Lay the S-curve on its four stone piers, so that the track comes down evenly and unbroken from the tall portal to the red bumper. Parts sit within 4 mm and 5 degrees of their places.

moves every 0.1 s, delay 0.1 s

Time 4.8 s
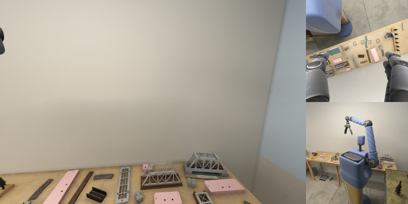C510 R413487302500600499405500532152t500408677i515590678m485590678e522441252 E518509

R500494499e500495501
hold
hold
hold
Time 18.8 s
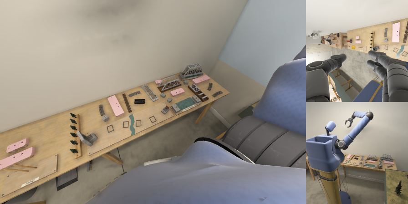C553 R442500375431569479566572521059t500459676i515540678m485540678e606456339 E479552

R521525539488523496500
R522526538488523497500
R522526538488523498500
R523527537489522498500
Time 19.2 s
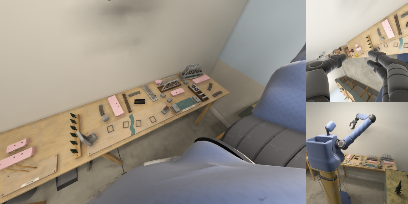C553 R452512393428569490570570483059t500459676i515540678m485540678e613466343 E479552

R524529537489522498500e516519505
R525530537488522499500e516519505
R525530536488522500500
R526532535489522500500
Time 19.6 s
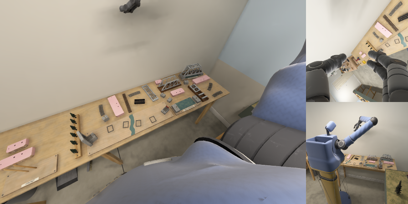C553 R463525410428569500560562449059t500459676i515540678m485540678e620474346 E479552

R527533534489522500500
R528533533489521501500e517523504
R529534532489521501500
R530535531489521502500
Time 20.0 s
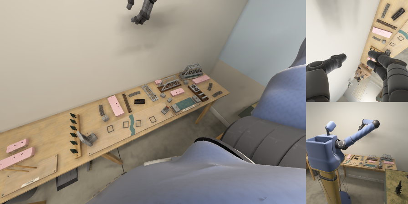C553 R475540425429569511539552424059t500459676i515540678m485540678e627484348 E479552

R530536530489521502500
R531537530490520502500e516525502
R532538529490520502500e515524501
R533539527491520503500e516527501
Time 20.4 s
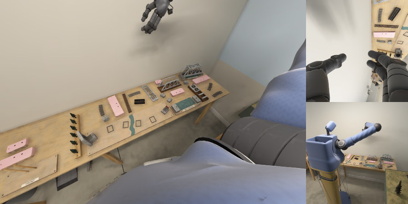C553 R489556440431570521511539408059t500459676i515540678m485540678e634494349 E479552

R534540526491520503500e516528501
R535540525491519503500e515527500
R535541524491519504500e515527499
R536540523492519504500e515526498
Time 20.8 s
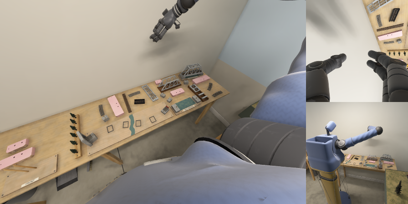C553 R505574452435570530482525405059t500459676i515540678m485540678e640505349 E479552

R537541521493518504500e514526498
R538542519493518504500
R538542518493518504500
R539543517493517503500
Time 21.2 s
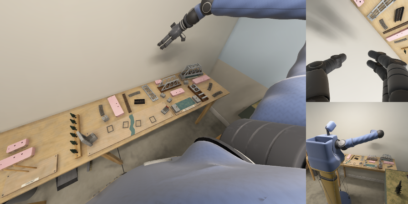C553 R521593461440570539456512411059t500459676i515540678m485540678e647516347 E479552

R540543516493517503500e510522497
R540543514493517503500e509518496
R541542513494517502500
R542543511494517501500
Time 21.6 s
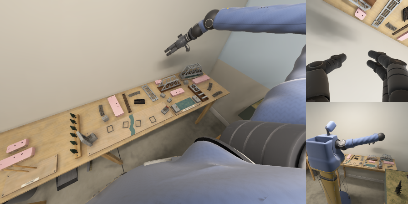C553 R539613469447572545435500424059t500459676i515540678m485540678e652525345 E479552

R542542510493517500500
R543543508492517498500e499511504
R542542507492516497500e495506507
R542542505491516496500e493506509
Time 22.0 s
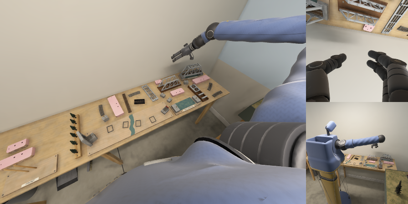C553 R558632474459577549418493443059t500459676i515540678m485540678e654532345 E479552

R543543504490516495500e490507512
R543541503491516494500e488504513
R543543501491516494500e486505515
R542543499491516494500e485507516
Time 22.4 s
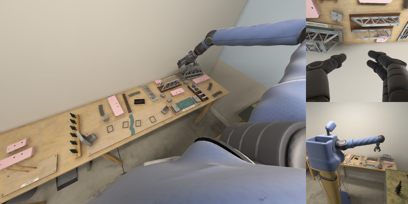C553 R577651476476586545407492465059t500459676i515540678m485540678e651534348 E479552

R540544498492515493500e483509518
R536543497494513493500e483512518
R530541497495511494500
R519532497497507496500
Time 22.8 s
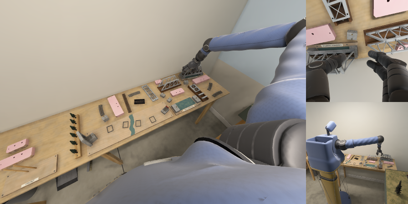C553 R595671475492592539401498485059t500459676i515540678m485540678e646537354 E479552

R509521497499504498500e494520508
R503509497e498517504
R501502497
hold
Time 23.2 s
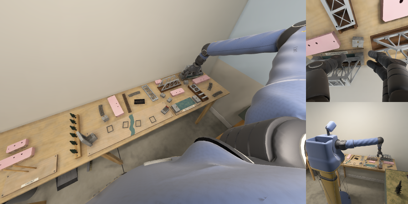C553 R599680474496593537400500490059t500459676i515540678m485540678e644543356 E479552

hold
hold
hold
R500497498
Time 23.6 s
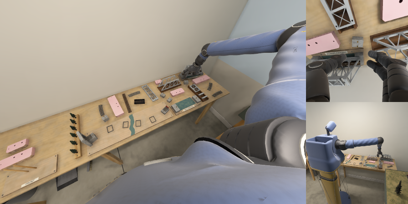C553 R599680475496593537400500490059t500459676i515540678m485540678e644543356 E479552

R499496497
hold
hold
hold
R499505500e495509505
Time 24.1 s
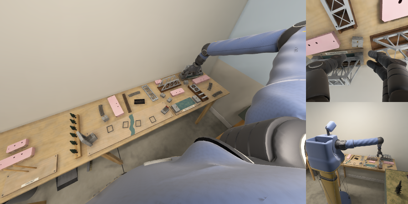C553 R599679474496593537400500490059t500459676i515540678m485540678e644543356 E479552

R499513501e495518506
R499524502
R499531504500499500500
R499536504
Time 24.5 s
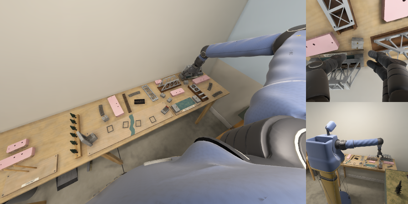C553 R598686475496593537400500490059t500459676i515540678m485540678e643548357 E479552

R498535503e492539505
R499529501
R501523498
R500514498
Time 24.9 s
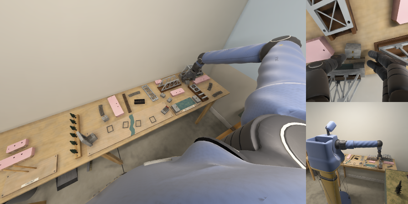C553 R598701477496593536401500489059t500459676i515540678m485540678e640559360 E479552

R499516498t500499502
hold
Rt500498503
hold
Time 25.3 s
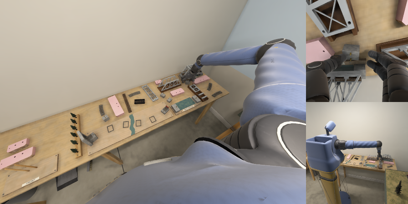C553 R599702479499592538401503490058t500460675i515540678m485540678e639561363 E479552

R499514497t500497504
Rt500493504i500504500m500504500
R499510497t500491504
R499504497t500491503i500503500m500503500
